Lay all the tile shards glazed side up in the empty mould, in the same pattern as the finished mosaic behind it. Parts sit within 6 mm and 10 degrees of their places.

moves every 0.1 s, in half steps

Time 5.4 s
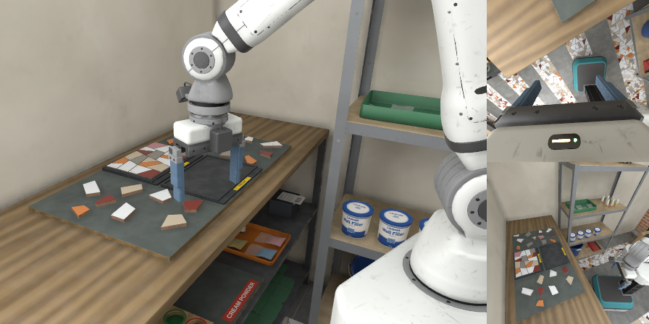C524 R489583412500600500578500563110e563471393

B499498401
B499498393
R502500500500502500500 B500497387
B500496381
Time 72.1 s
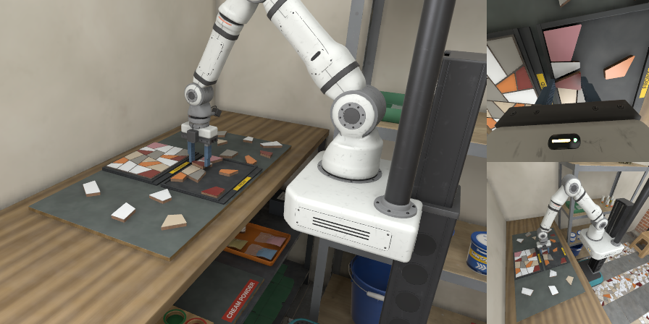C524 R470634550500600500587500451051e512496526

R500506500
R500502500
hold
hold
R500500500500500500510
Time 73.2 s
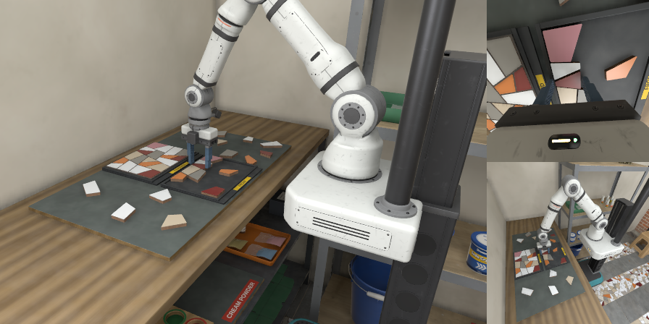C524 R470635550500600500587500451056e512496526

R503490502
R510484510
R519482525
R537482553
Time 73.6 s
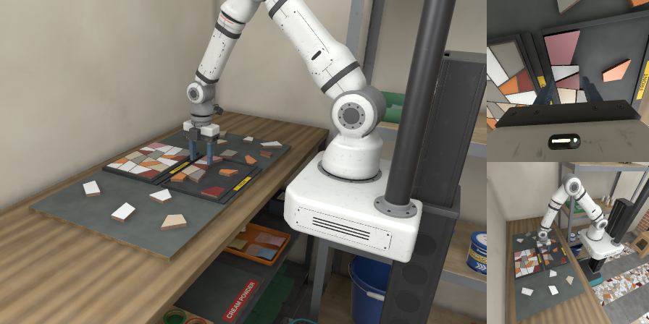C524 R471633552500600500587500451056e514495527

R556488578500498500497
R568496592
R569504595
R560510583501498498500
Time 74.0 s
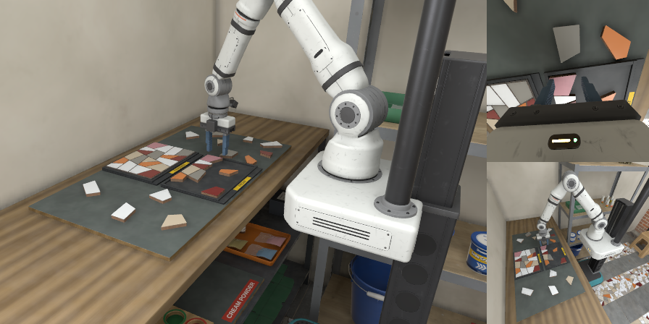C524 R484631570500600499587500451053e523494537

R548514566
R531512541
R516508522
hold
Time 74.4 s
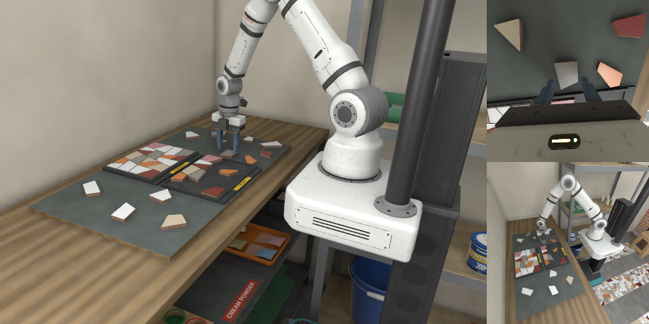C524 R492633580500600500588500452053e526496543

R502502501
hold
hold
hold
R500508500
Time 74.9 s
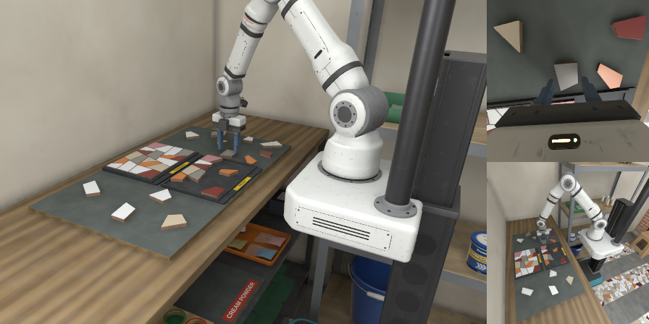C524 R492634581500600500588500452053e526496543

R500514500
R500518500
R500514500
R500508500
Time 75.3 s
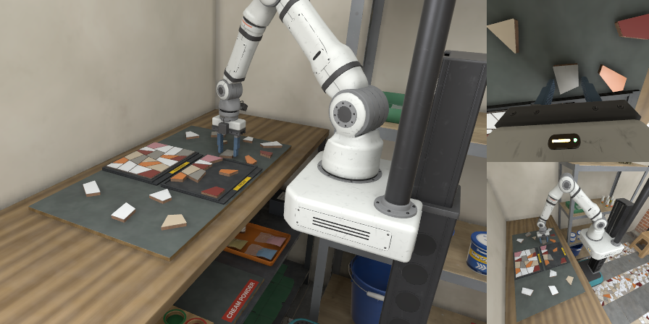C524 R492637581500600500588500452053e524499545

R500504500500500500485
hold
hold
hold
R500498500
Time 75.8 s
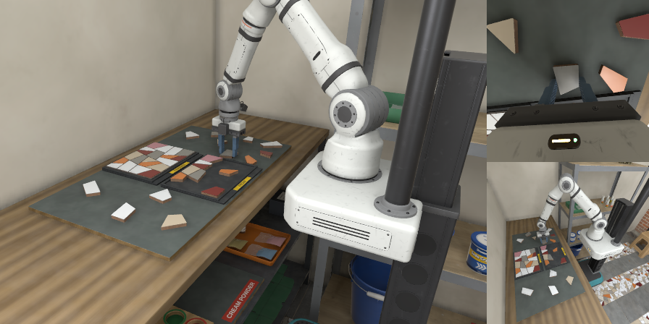C524 R492638581500600500588500452043e524499545

R500490500500500500492
R501482496
R508472483500498500500
R514466468
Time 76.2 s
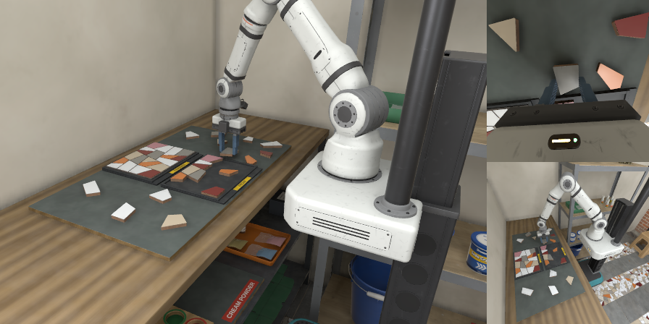C524 R492634579500600500588499453043e526496543

R525468441500498500500
R534476418500496500500
R541488406500496500500
R541500406500496500500
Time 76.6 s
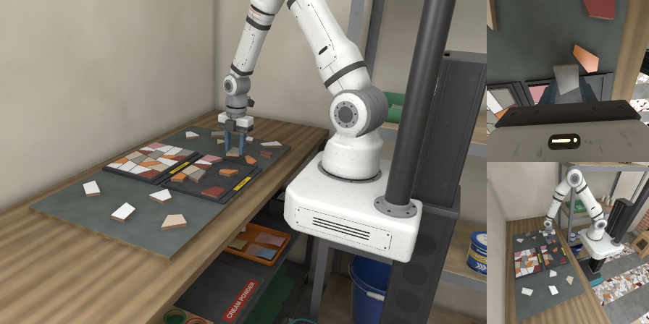C524 R499629564500600500589500455043e530488534

R536508419500496500500
R528510436498496499500
R519508459
R510506477
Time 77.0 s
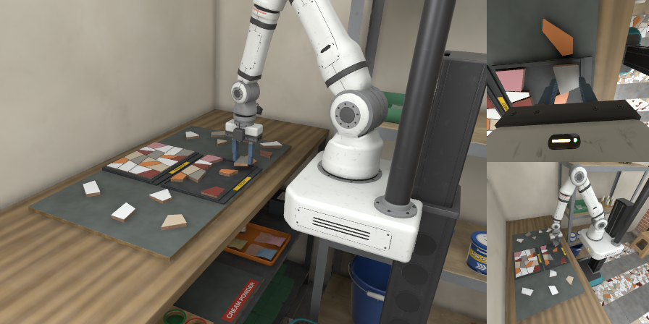C524 R505631550501600500590499457043e530485529

hold
hold
hold
hold
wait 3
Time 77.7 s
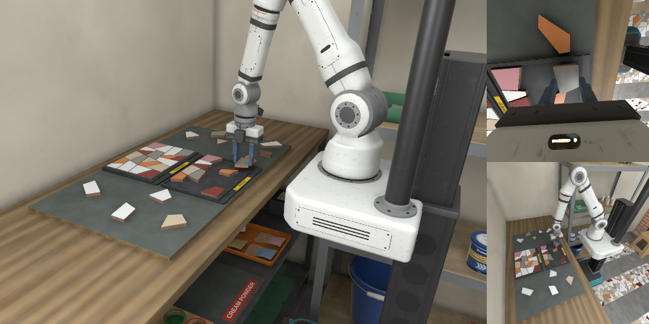C524 R505632549501600500590499457043e529485529

R498504499
R498508499502500501500
R498516499
R500520500
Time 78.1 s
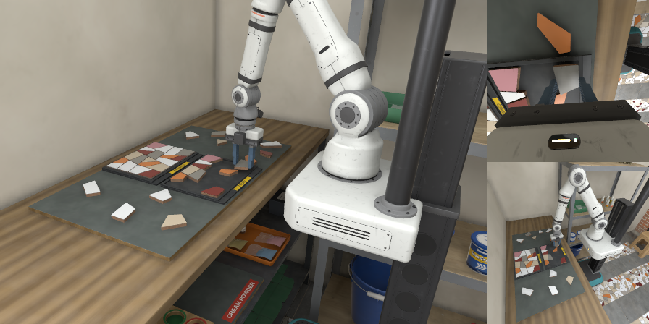C524 R505634549500600501590500457043e528486529

R500516500
R500508500500500500510
R500502500500500500505
hold
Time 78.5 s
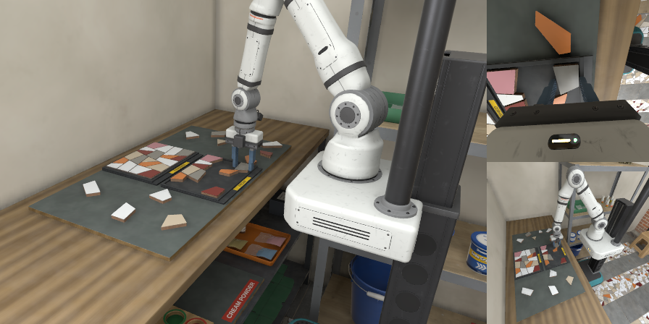C524 R505636549500600500590500457048e526488531

hold
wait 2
R500492500
R502482501500498500500
R508472513500494500500
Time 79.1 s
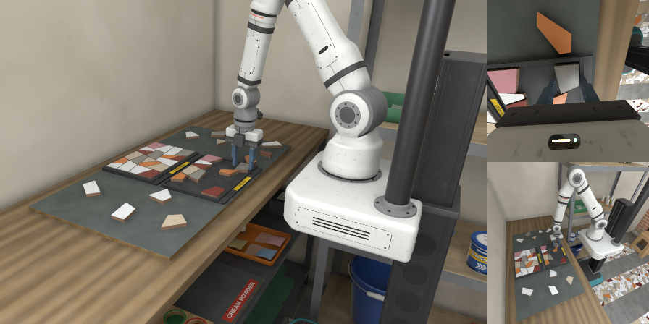C524 R505634549500600500590500457048e528487530

R514466531500486500500
R524470564500472500500
R537478593500458500535
R545488612500450500500
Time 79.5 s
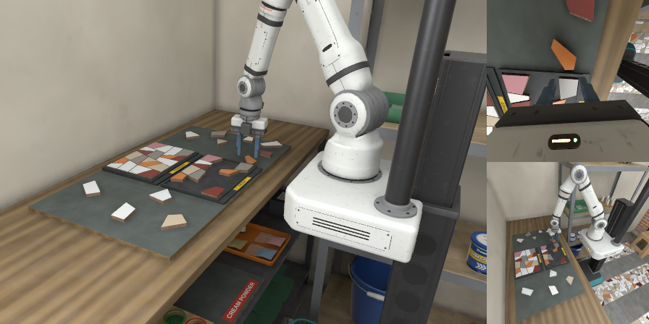C524 R510628561500600500597500475048e536484533

R549496620500446500500
R551500621501444498500
R550504623501444498500
R548510622501444498500
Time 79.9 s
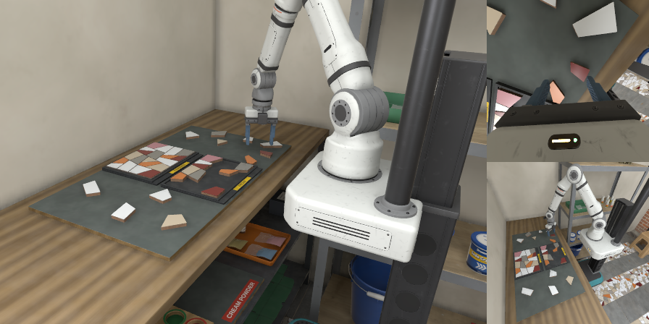C524 R520628587499600500599501515078e544489546

R547516616501446498500
R541522601501454498500
R532522580500462500500
R520518550500476500500
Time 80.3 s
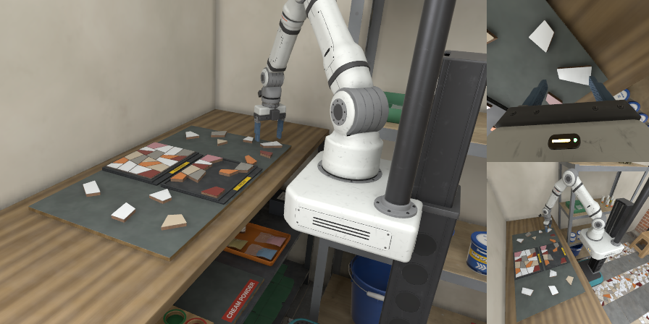C524 R528631606500600499590501544083e549497558

R511514526501488498500
R503508510
R500502503
hold
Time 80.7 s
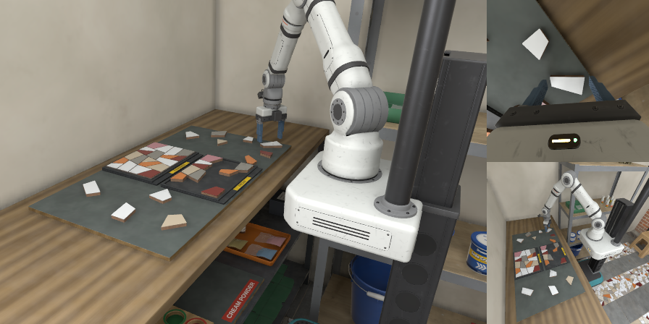C524 R530634612500600499586500552083e549499561

hold
hold
R498508499
R498514499
R500516500
